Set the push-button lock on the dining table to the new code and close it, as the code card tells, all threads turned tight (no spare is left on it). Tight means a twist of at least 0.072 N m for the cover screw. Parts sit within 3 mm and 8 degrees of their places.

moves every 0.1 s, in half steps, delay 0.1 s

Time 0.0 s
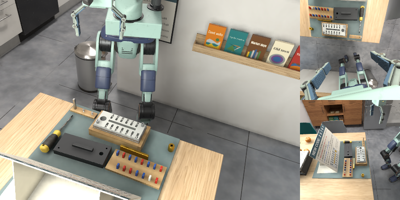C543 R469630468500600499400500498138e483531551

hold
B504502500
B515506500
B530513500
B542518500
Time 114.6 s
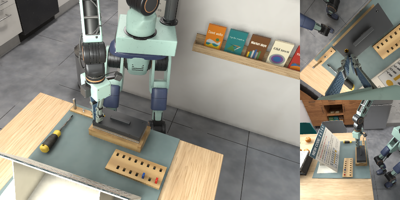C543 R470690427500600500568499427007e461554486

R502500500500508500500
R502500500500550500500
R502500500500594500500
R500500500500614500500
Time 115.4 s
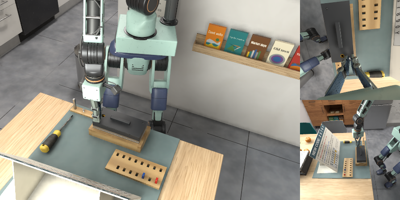C543 R470691427501600499462500408007e473551482

R500500500500618500500
R500500500500620502500
R500500500502618502500
R500500500500618500500
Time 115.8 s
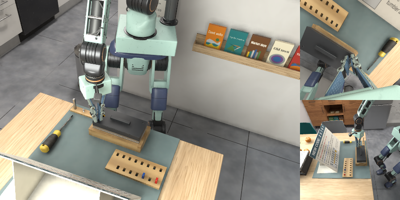C543 R470691427500600499404500471007e481550479

R500500500500620500500
R500500500500620500500
R500500500500620500500
R500500500500620500500
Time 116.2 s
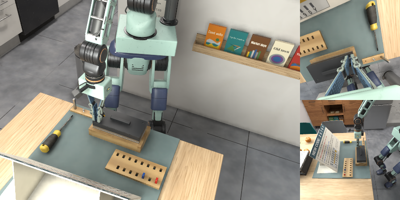C543 R470691427501600499418501557007e490549476

R500500500500620500500
R500500500500620500500
R500500500502618500500
R500500500502618500500
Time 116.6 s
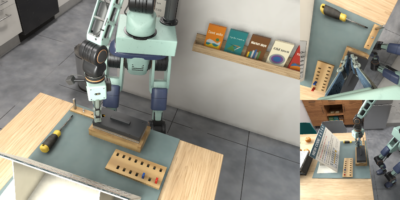C543 R470691427500600499493501600007e498551473

R500500500500618502500
R500500500500620502500
R500500500500618502500
R500500500500620500500
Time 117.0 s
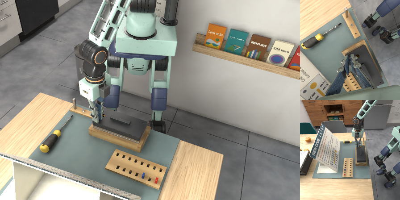C543 R470691428500600499573500568007e507553470

R500500500500610500500
R500500500500568500500
R502500500500524500500
hold
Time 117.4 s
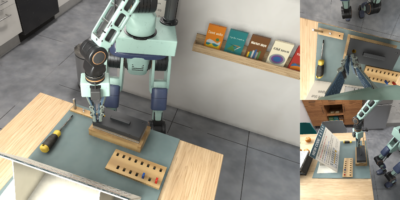C543 R470691428500600499599500511007e513555468

hold
R502498500502500500500
R502496500502500500510
R502496500502500500507
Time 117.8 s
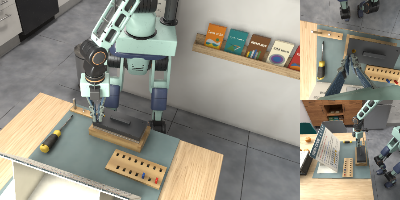C543 R470691428500600500599500510007e513556468

hold
hold
R498500502500492500500
R498500502498450500500
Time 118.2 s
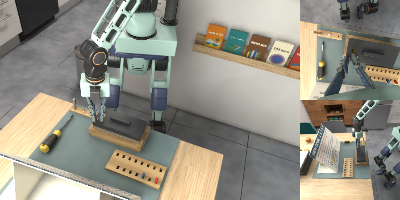C543 R470690427500600501599500511014e513555468

R498500500498406500500
R498500500500386500500
R500500500500380500500
R500498500500382498500
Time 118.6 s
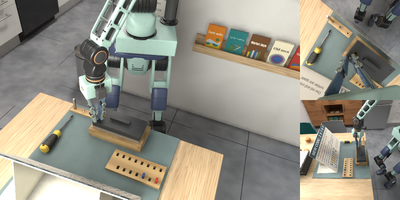C543 R470690428500600500570500571014e505552471

R498498500500382498500
R498500500500380500500
R500500498500380500500
R502500500500380500500
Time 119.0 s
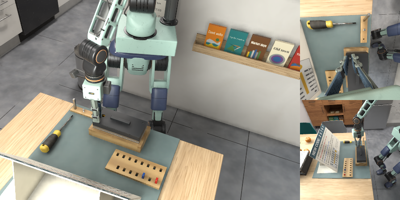C543 R470690428500600500489500599014e497550474

R500500500500380500500
R500500500500380500500
R500500498500382498500
R500502498500380498500
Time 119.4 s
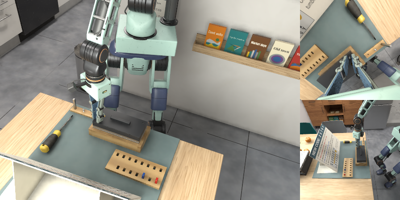C543 R470690427500600499410500543014e488549477

R500502500500382500500
R500502500500380500500
R500500500500380500500
R500500500500380500500
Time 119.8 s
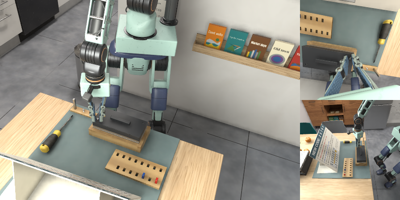C543 R470690427500600499406500467014e480550479

R502500502500382500500
R500500500500380500500
R500500500500382500500
R500502500500382500500
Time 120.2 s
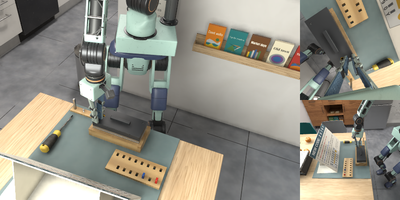C543 R470690427500600499467499406014e472551482

R500502502500382500500
R500500500500380500500
R500500500500390500500
R500500500500430500500
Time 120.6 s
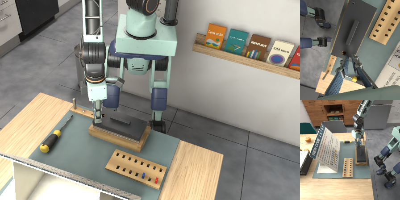C543 R471690427500600499552499414014e463553485

R500502502500474500500
R502502500
hold
hold
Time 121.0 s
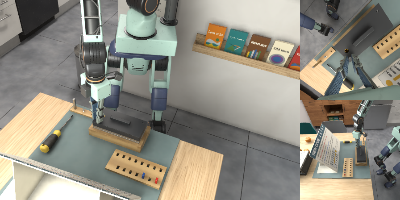C543 R471690427500600499568499427014e462554485

R500500500
R500500500500500500493
R500500500500500500485
hold
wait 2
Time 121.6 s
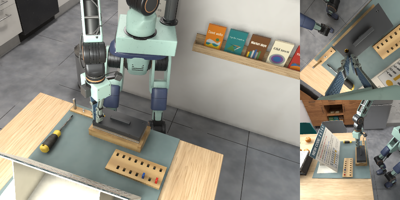C543 R470690428500600499568499427007e462554485

hold
R500500500500528500500
R500500500500574498500
R500500498500606500500
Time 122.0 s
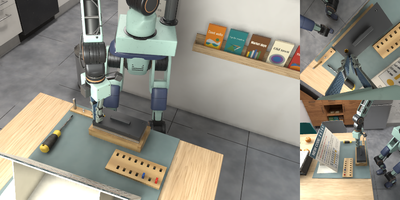C543 R470690428500600499556499417007e464553485

R500500498500618500500
R500500498500620500500
R500500498500620500500
R500500498500620500500
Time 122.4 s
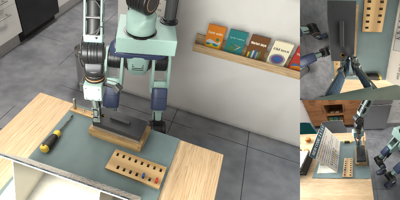C543 R470691427501600499473499404007e473551482

R500500498502620500500
R500500500502618500500
R500500500500618502500
R500500500500618502500
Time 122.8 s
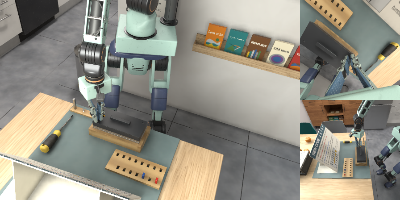C543 R470691427501600499408501461007e481549479

R500500500500620500500
R500500500500620500500
R500500500500618500500
R500500500500618500500
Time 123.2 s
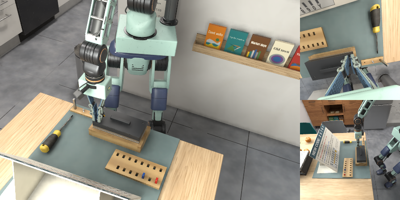C543 R470691427500600499412501548007e490549476

R500500500502618500500
R500500500502620500500
R500500500500618500500
R500500500500618502500
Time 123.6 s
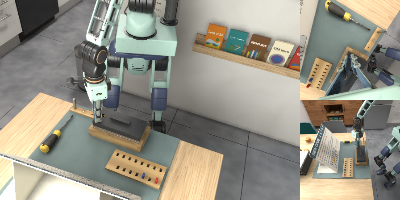C543 R470691427501600500482500598007e498551473

R500500500500618502500
R500500500500620502500
R500500500500618500500
R502500500500620500500
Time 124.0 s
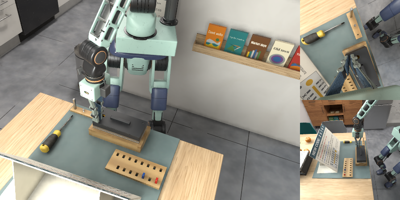C543 R470691428500600500565500576007e507553470

R502500500500618502500
R502500500500592502500
R502500500500546500500
hold
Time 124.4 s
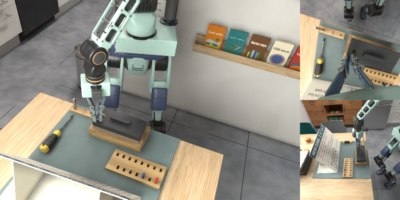C543 R470691428500600499599500512007e514556468

hold
R502498500
R502496500502500500510
R502496500502500500507
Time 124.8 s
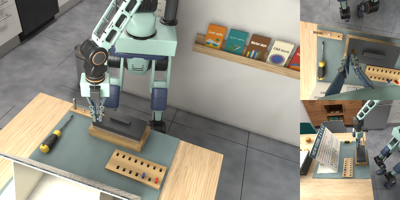C543 R470691428500600500600500509007e514556468

hold
hold
R500500500500490498500
R498500500500450500500
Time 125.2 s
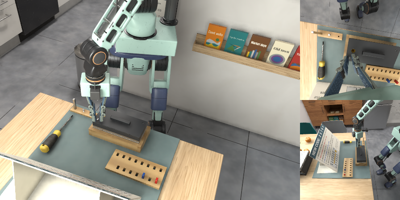C543 R470690427500600500599500512014e514556468

R498500502498406500500
R498500502498384500500
R498498500500380500500
R500500500500382500500
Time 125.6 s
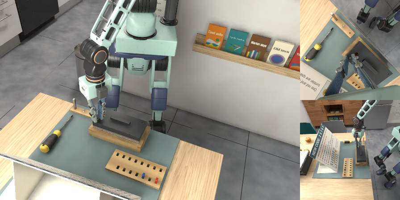C543 R470690428500600500562500579014e506552471

R500500498500382500500
R500500500500380500500
R500500498500378500500
R498500500502382500500
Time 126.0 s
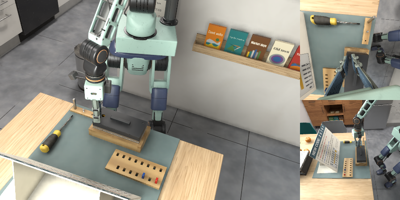C543 R470690427500600499477501597014e497550474

R500500500500382500500
R500500500500380498500
R500500500500380500500
R500500498500382500500
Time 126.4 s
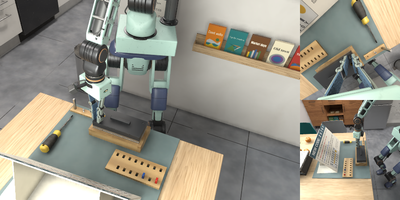C543 R470690427500600499410500544014e489549477

R502502500500380500500
R500502500500380500500
R500502502502382500500
R500500500502382500500
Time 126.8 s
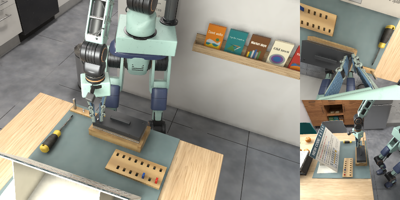C543 R470690427500600500410500457014e481550479

R500500500500382500500e453506517
R500500500500380498500
R500502500500382498500
R502502500500380500500
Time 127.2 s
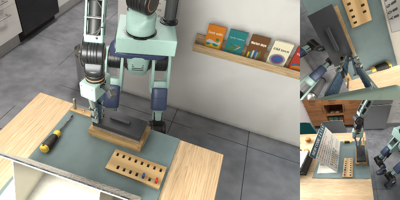C543 R470690427501600500477500403014e471551482

R502500502500380500500
R500500502500382500500
R498502500500390500500
R500502500500430500500
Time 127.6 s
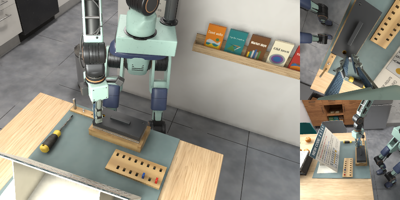C543 R470690427500600500560500420014e463554485

R502500500500476498500
R502500500500496498500
hold
hold
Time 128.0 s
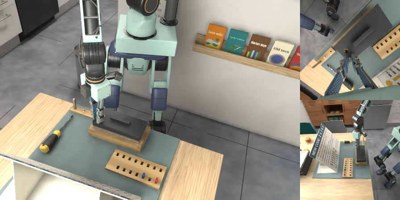C543 R471690427501600499568499427014e461554486

R498500500500502500486
hold
R500500500
hold
hold
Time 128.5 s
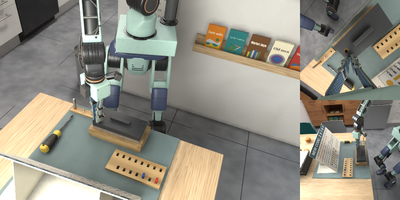C543 R470690427501600500568499427008e461554486

hold
R502500500500508500500
R502500500500548500500
R502502500500594500500
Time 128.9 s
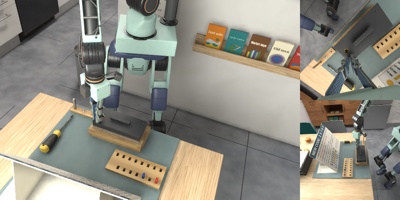C543 R470691427501600500563499422007e463554485

R502502500500616500500
R502502500500620500500
R500502500500620502500
R500502498500618502500
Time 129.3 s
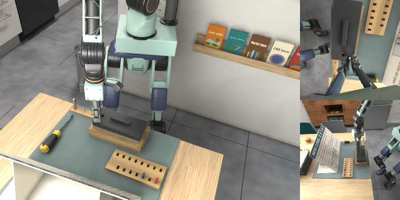C543 R470691427501600499473499404007e471551482

R500502498500620500500
R500502498500622500500
R500502498500618500500
R500502498500618500500
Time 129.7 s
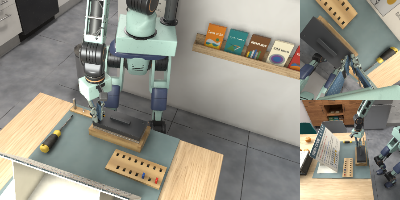C543 R470691427500600499413500451007e480550479

R500502500500618500500
R500502500500620500500
R500502500500618500500
R500502500500618500500
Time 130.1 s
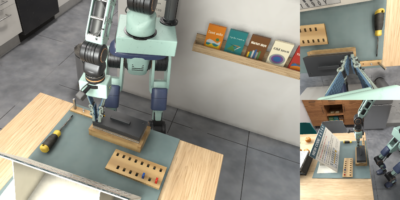C543 R470691427500600499407500537007e488549477

R500502500500620500500
R500502500500620500500
R500502500500620500500
R500502500500618500500
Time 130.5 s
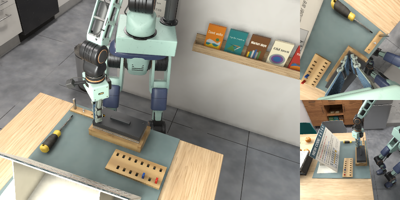C543 R470691427500600499471501596007e497550474

R500502500500620500500
R500502500500620500500
R500502500500620500500
R502502500500620500500
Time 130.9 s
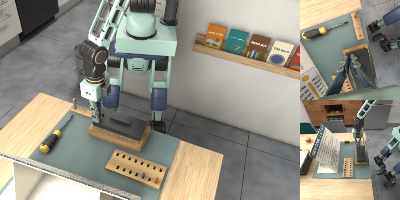C543 R470691428500600499556501583007e505553471

R502502500502622500500
R500502500502610500500
R500502502500570500500
hold
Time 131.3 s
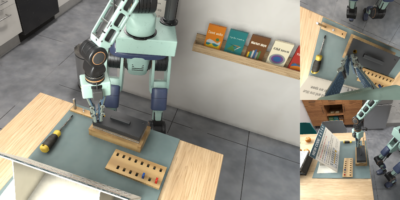C543 R470691427500600499599500516007e513556468

hold
R500502502502500500500
hold
hold
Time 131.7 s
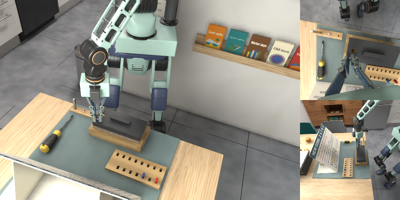C543 R470691427500600499599500510007e513556468

R501500504502500500500
R501498504502500502510
R501496504502500502507
R501496504502500500500
hold
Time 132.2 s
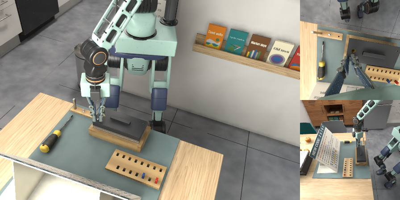C543 R470690428500600500599500510014e514556468

R500498498500498500500
R498486500500492500500
R495474503498478500500
R484474520500444500500
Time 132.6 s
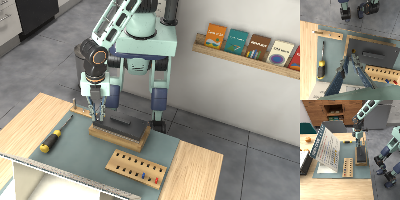C543 R470688428500600500599500515014e513554470

R471482537500410500500
R464492543500394500500
R463500545500390500500
R465506545502390500500
